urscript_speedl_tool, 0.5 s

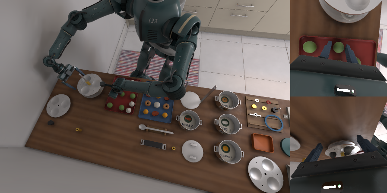R -518 797 449, 46 86 -20, 38 1 92, 110. L -269 802 358, -47 87 17, 34 0 94, 43. Base. Camera 833, -5 93 37, 100 6 0

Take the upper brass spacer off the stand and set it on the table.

speedl(in_tool([-0.016, -0.001, -0.027, 0.00, 0.00, 0.00]), a=5) # right
rq_move(0) # right
speedl(in_tool([0.014, -0.001, -0.026, 0.00, 0.00, 0.00]), a=5) # left
rq_move(158) # left
set_base([0.000, 0.000, 0.000])
